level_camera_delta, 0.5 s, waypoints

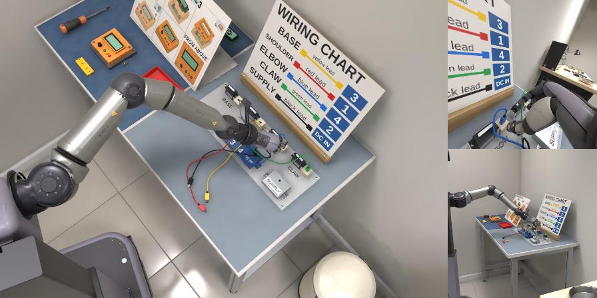R 194 1180 578, 46 81 37, 81 -21 -55, 24, tips 7 11 105, 13 58 105, 5 37 62, -8 34 56. Base. Camera 1286, 2 91 42, 100 -2 0

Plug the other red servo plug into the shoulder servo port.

R495486495452459528490t505510499i500499500m500500500r500500500 B500500500
